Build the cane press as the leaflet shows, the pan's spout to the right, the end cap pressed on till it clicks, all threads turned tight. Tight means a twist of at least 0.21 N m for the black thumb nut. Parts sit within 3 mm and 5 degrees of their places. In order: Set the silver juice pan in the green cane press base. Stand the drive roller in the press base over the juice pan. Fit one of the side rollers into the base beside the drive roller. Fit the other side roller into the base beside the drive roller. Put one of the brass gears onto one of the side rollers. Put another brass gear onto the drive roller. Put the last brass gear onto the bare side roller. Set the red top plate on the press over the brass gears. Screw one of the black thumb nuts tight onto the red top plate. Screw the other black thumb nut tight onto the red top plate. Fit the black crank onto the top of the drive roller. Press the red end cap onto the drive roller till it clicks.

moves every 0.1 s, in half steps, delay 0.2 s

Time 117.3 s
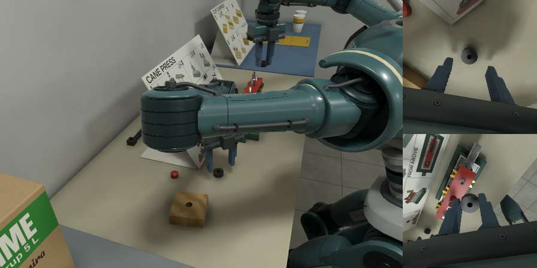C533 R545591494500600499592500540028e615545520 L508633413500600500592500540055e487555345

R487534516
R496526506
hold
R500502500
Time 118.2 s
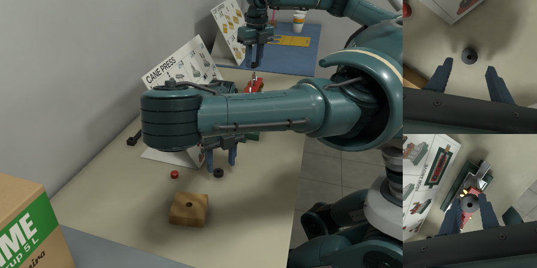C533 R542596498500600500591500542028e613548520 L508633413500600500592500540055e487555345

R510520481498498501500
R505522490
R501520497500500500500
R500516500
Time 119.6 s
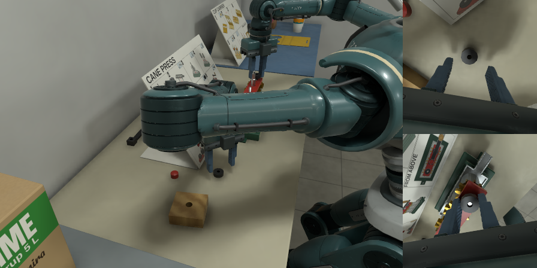C533 R544604494500600500592500539028e614552521 L508633413500600500592500540055e487555345

R500504500498612501500e504486499
R500504500500614500500
R500504500501612502500
R500504500499612503500
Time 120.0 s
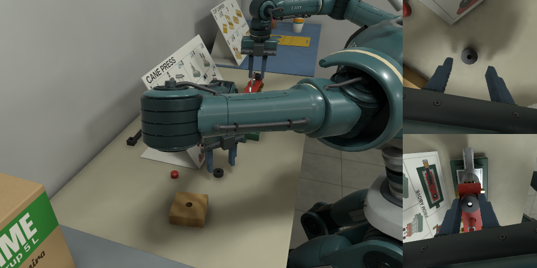C533 R544604494500600500587500451028e614549521 L509633413500600500592500540055e487555345

R500504500501614502500
R500504500501614502500
R500504500500612500500
R500502500500612500500e501486497
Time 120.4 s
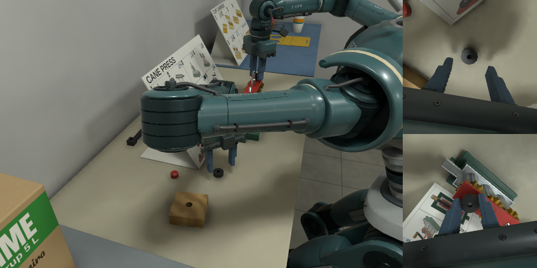C533 R544604494500600500523500403028e614548521 L508633413500600500592500540055e487555345

R500502500501612502500
R500502500501612502500
R500502500499612503500e503484497
R500502500498612501500
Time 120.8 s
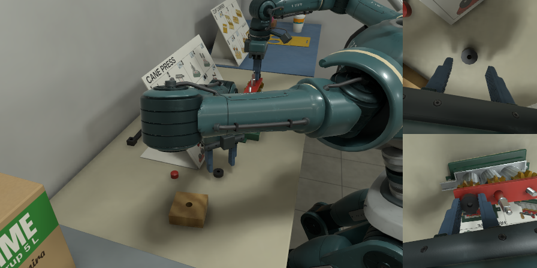C533 R544604494500600500453500412028e614545520 L508633413500600500592500540055e487555345

R500502500498612501500
R500502500498612501500
R500502500498612501500
R500502500499612503500
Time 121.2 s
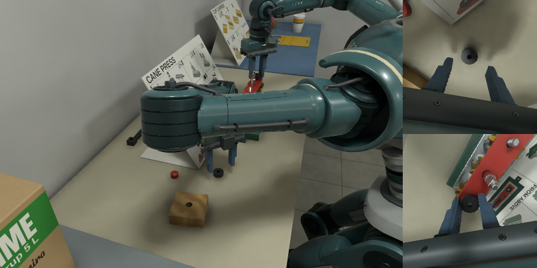C533 R544604494501600500403501476028e614542519 L508633413500600500592500540055e487555345

R500502500501610502500e502478493
R500502500501612502500
R500502500499604503500
R500502500500566500500
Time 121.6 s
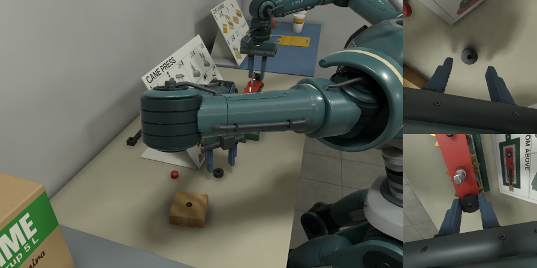C533 R544604494501600500423501564028e614538518 L508633413500600500592500540055e487555345

R500502500500524500500
hold
hold
R500502500500500500511
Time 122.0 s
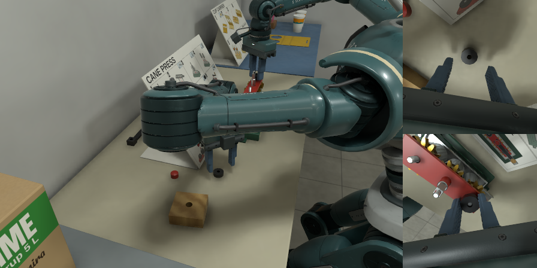C533 R544604494500600500445501583028e614537517 L508633413500600500592500540055e487555345

hold
hold
hold
R500498500501474502500
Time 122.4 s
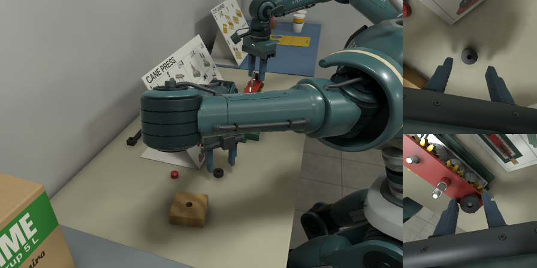C533 R544604494501600500445501583039e614537517 L508633413500600500592500540055e487555345

R500500500500430500500
R500500500502400499500
R498500501502392499500
R500500500500390500500
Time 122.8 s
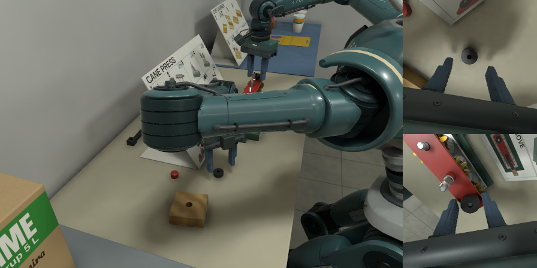C533 R544604494500600500410500543039e614539518 L508633413500600500592500540055e487555345

R500500500500388500500
R500500500500390500500
R500500500502390499500e499510503
R500500500502390499500
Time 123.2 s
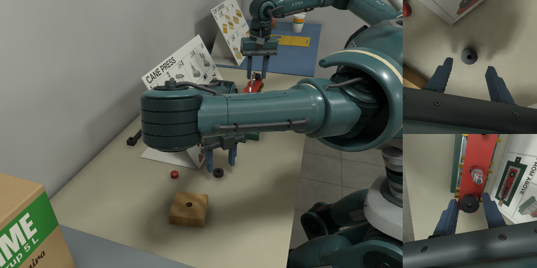C533 R543604494500600500407500463039e614543520 L508633413500600500592500540055e487555345

R500500500500390500500
R500500500500390500500
R501500502502390499500
R500500500502390499500e498506501
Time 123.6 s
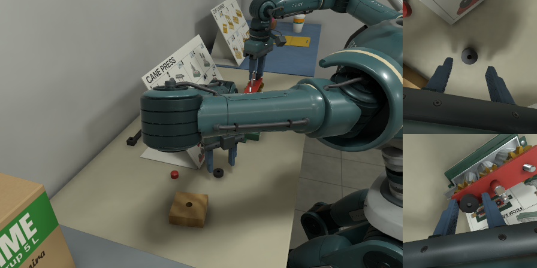C533 R543604494500600500464500407039e614546520 L508633413500600500592500540055e487555345

R500502500499390498500
R500500500500390500500
R500500500500390500500
R500500500502390499500
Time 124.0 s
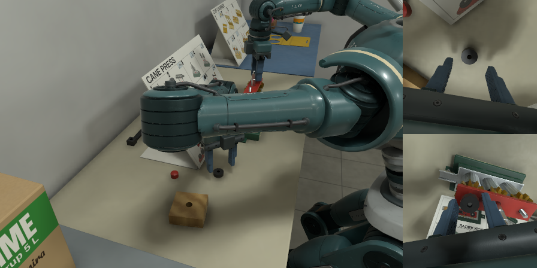C533 R543604494500600500534500406039e614548521 L508633413500600500592500540055e487555345

R499500498502390499500
R500500500500390500500e498506501
R500500500499390498500
R500500500500390500500
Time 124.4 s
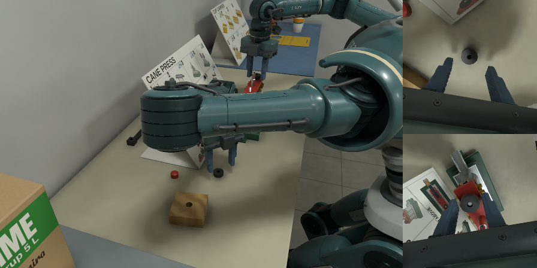C533 R543604494500600500596500470039e614550521 L508633413500600500592500540055e487555345

R500500500500390500500 L500500500
R500500500502388499500
R500500500502390499500
R500502500502390499500e500502500
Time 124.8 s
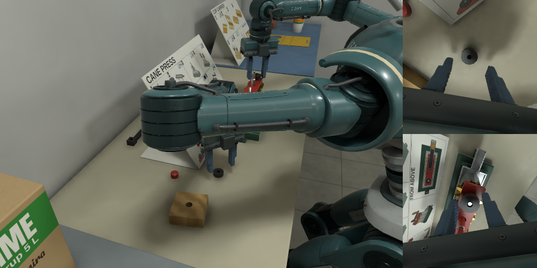C533 R543604494500600500587500550039e614553521 L508633413500600500592500540055e487555345

R500500500500390500500
R500498500499388498500
R500500500501388497500
R500502500502414499478
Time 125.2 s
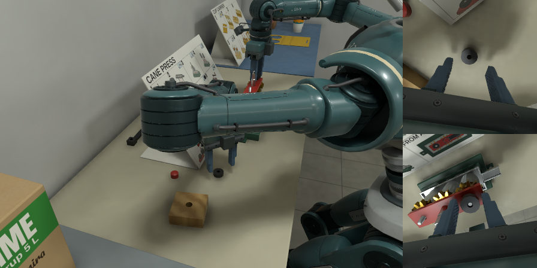C533 R543604494500600500532500595039e614554522 L508633413500600500592500540055e487555345

R500500500500458500500
hold
R500500500
hold
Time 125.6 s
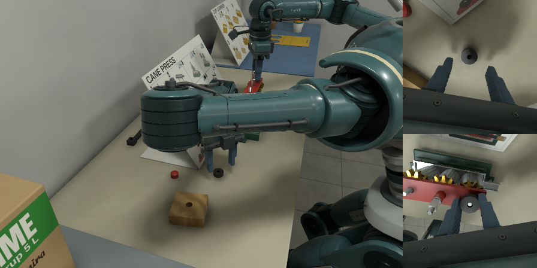C533 R543604494500600500493500600028e613555522 L508633413500600500592500540055e487555345

hold
R500500500500526500500
R500500500500568500500
R500500500500598500500e502488499
R500500500500608500500
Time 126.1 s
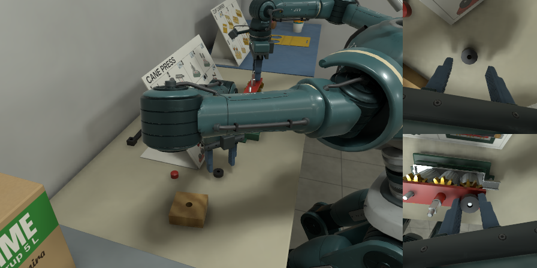C533 R543604494500600500525500597028e613555522 L508633413500600500592500540055e487555345

R500500500501610502500
R500500500499612503500
R500500500499610503500
R500500500499610503500
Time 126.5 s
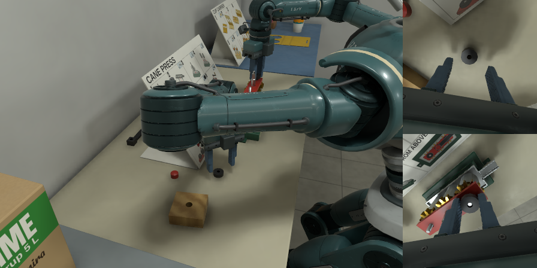C533 R544604494500600500583500556028e613553521 L508633413500600500592500540055e487555345

R500500500499610503500e504486499
R500500500499610503500
R500500500499610503500
R500500500499610503500
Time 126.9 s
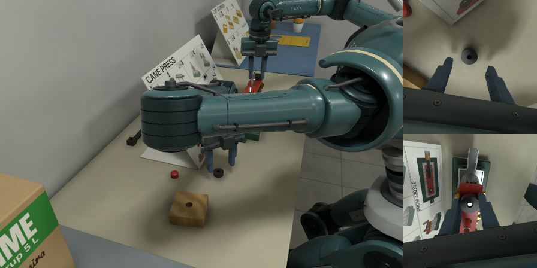C533 R544604494501600500598499478028e614550521 L508633413500600500592500540055e487555345

R500500500501610502500
R500500500501610502500
R500500500501610502500e504484499
R500500500501610502500
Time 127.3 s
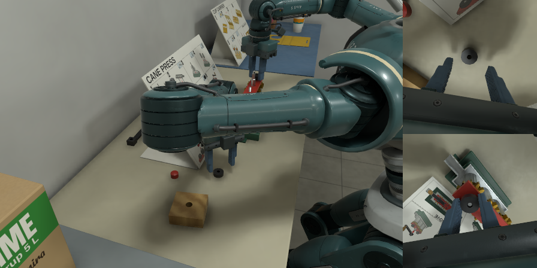C533 R544604494501600500551499414028e614549521 L508633413500600500592500540055e487555345

R500500500501608502500
R500500500501610502500
R500500500501610502500
R500500500500610500500
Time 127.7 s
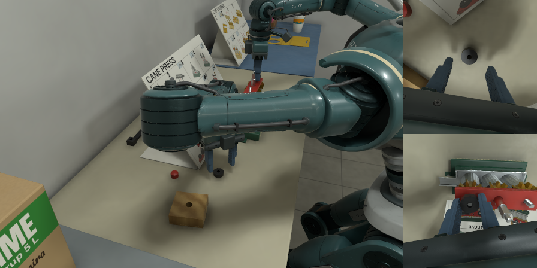C533 R544604494500600500472500404028e614547520 L508633413500600500592500540055e487555345

R500500500500610500500e500482496
R500500500501610502500
R500500500500610500500
R500500500498612501500
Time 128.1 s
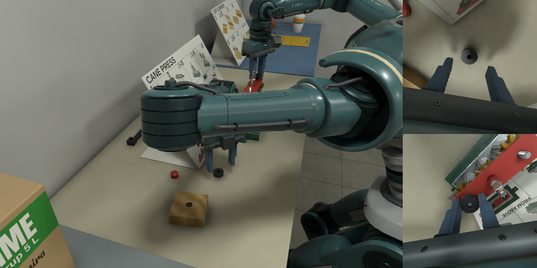C533 R544604494500600500411500454028e614543520 L508633413500600500592500540055e487555345

R500500500499610503500
R500500500501610502500e502478493
R500500500499610503500
R500500500499610503500
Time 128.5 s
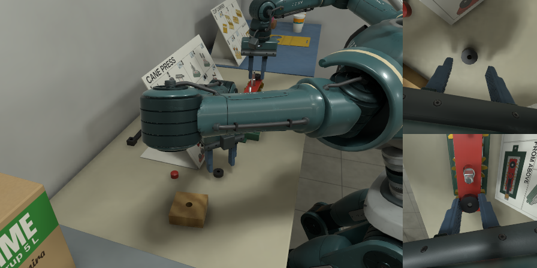C533 R544604494501600500406501534028e614540519 L508633413500600500592500540055e487555345

R500500500501586502500
R500500500500542500500
hold
hold
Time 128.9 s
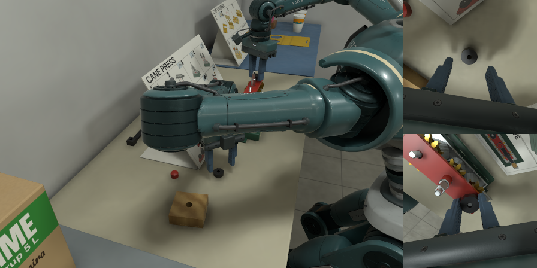C533 R544604494500600500442501581028e614538518 L508633413500600500592500540055e487555345

R500500500500500500511
hold
hold
hold
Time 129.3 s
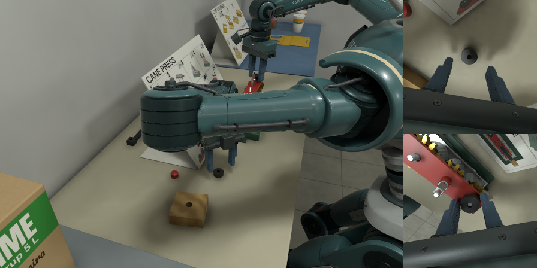C533 R544604494500600500442500581039e614538518 L508633413500600500592500540055e487555345

R500500500500492500500
R500500500500450500500
R501500502500408500500
R501500502502388499500
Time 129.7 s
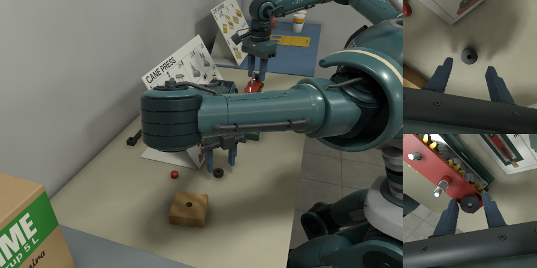C533 R544604494500600500423500564039e614539518 L508633413500600500592500540055e487555345

R500498500502382499500
R500500500500382500500
R500500500500384500500e501510504
R500502500500384500500
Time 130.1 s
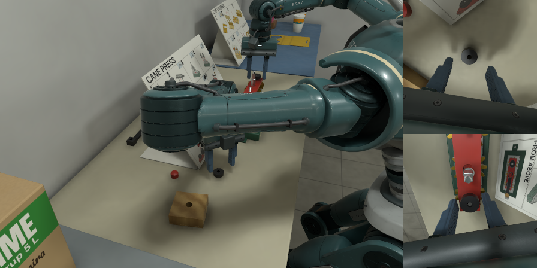C533 R544604494500600500400500494039e614543519 L508633413500600500592500540055e487555345

R500500500502382499500
R500500500502382499500
R500500500500384500500
R500500500500382500500
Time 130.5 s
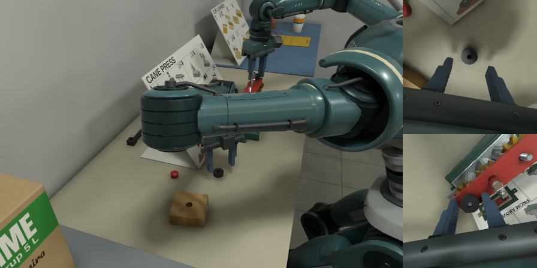C533 R544604494500600500449500414039e614545520 L508633413500600500592500540055e487555345

R500500500500384500500
R500500500502382499500e498506501
R500500500502384499500
R499500498500382500500
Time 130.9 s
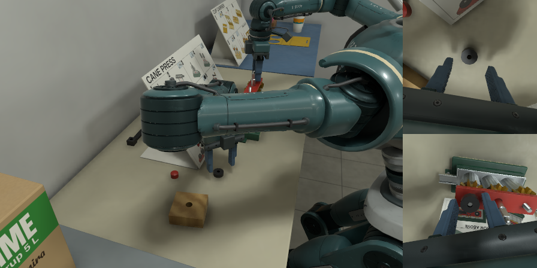C533 R544604494500600500523500403039e614548521 L508633413500600500592500540055e487555345

R500502500499382498500
R500500500502382499500
R500500500502384499500
R500500500500384500500e500502500
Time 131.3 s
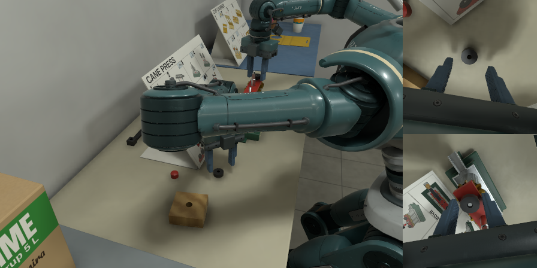C533 R544604494500600500589500455039e614551521 L508633413500600500592500540055e487555345

R500500500499384498500
R500500500502382499500
R500500500502382499500
R500500500500382500500
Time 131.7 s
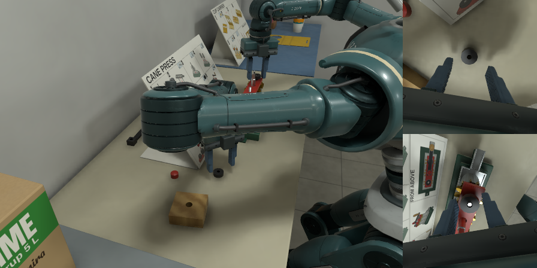C533 R544604494500600500587500550039e614552521 L508633413500600500592500540055e487555345

R500500500499392498478
R500500500502432499500
R499500498500476500500
R500500500500496500500
